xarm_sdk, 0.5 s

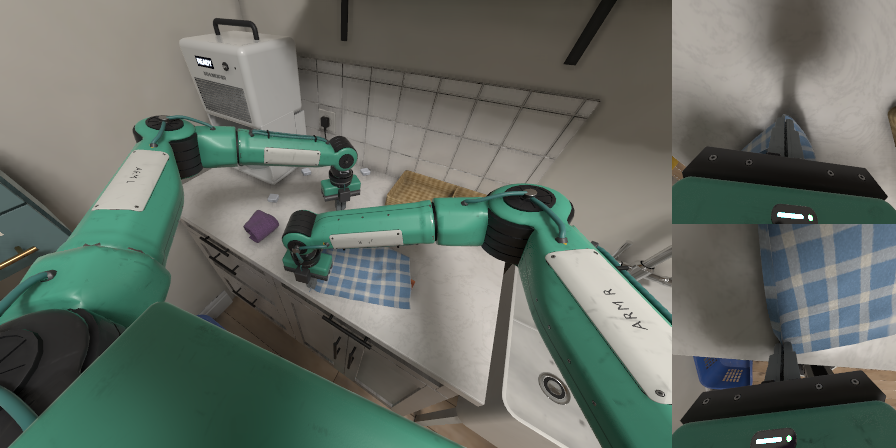R 397 212 13, 0 -1 -100, 10 -100 1, 2. L 646 226 60, 1 0 -100, 63 -78 0, 2. Base. Head 22 46. Camera 131 33 575, 64 26 -72, 37 -93 0
right.set_servo_cartesian([397.1, 212.0, 13.4, 179.3, -0.1, 5.5])
right.set_gripper_position(14)
left.set_servo_cartesian([646.1, 225.8, 60.3, 179.8, -0.3, 38.7])
left.set_gripper_position(14)
base.move(0.0, 0.0, 0.0)
head.move(22.0, 46.0)

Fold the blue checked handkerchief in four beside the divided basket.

right.set_servo_cartesian([396.8, 210.1, 18.9, 179.3, -0.2, 6.3])
right.set_gripper_position(0)
left.set_servo_cartesian([647.0, 225.9, 63.6, 179.5, -0.5, 39.0])
left.set_gripper_position(0)
base.move(0.0, -0.1, 0.0)
head.move(21.9, 46.0)
